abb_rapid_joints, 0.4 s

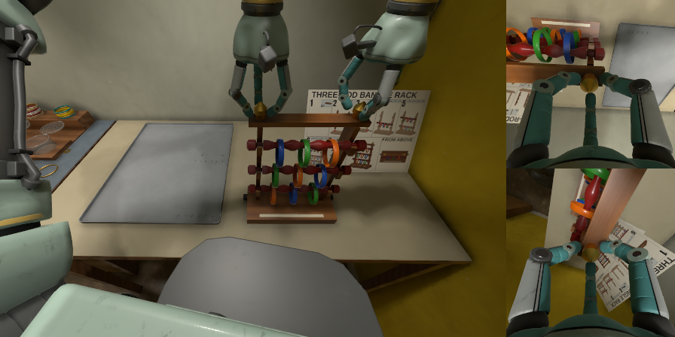R joints 133 27 -111 88 -90 113 -165, 481 -146 358, 0 0 -100, 100 5 0, 33, tips 0 -25 147, 22 12 147, -21 12 147. L joints 132 19 -105 91 -87 110 165, 447 61 358, 0 0 -100, -68 73 0, 34, tips 0 25 147, 21 -13 147, -21 -12 146. Torso joints 300. Base. Head 10 48. Camera 104 13 553, 66 12 -75, 17 -98 0
T_ROB_R: MoveAbsJ [132.7,27.0,-110.9,88.0,-90.4,113.4,-165.3], vmax, fine, tool0;
T_ROB_R: g_MoveTo 33.5;
T_ROB_R: Set_thumb [0.0,-25.0,146.8];
T_ROB_R: Set_index [21.5,12.3,146.6];
T_ROB_R: Set_middle [-21.2,12.3,146.6];
T_ROB_L: MoveAbsJ [131.9,18.9,-104.9,91.0,-86.6,109.7,164.7], vmax, fine, tool0;
T_ROB_L: g_MoveTo 33.6;
T_ROB_L: Set_thumb [0.0,24.8,146.8];
T_ROB_L: Set_index [21.5,-13.0,146.7];
T_ROB_L: Set_middle [-21.2,-12.2,146.3];
Set_torso [300.1];
Set_base [0.0,0.0,0.0];
Set_head [10.0,48.0];

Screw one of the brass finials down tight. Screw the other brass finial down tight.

T_ROB_R: MoveAbsJ [132.7,27.0,-110.9,87.9,-90.4,113.4,-165.2], vmax, fine, tool0;
T_ROB_R: g_MoveTo 9.4;
T_ROB_R: Set_thumb [0.0,-15.3,146.0];
T_ROB_R: Set_index [14.0,8.0,145.8];
T_ROB_R: Set_middle [-13.5,8.3,145.8];
T_ROB_L: MoveAbsJ [131.9,18.9,-105.0,90.9,-86.6,109.8,164.5], vmax, fine, tool0;
T_ROB_L: g_MoveTo 22.5;
T_ROB_L: Set_thumb [0.0,19.8,146.1];
T_ROB_L: Set_index [18.5,-10.5,146.0];
T_ROB_L: Set_middle [-14.3,-8.7,146.4];
Set_base [0.1,-0.1,0.0];
Set_head [10.1,48.0];
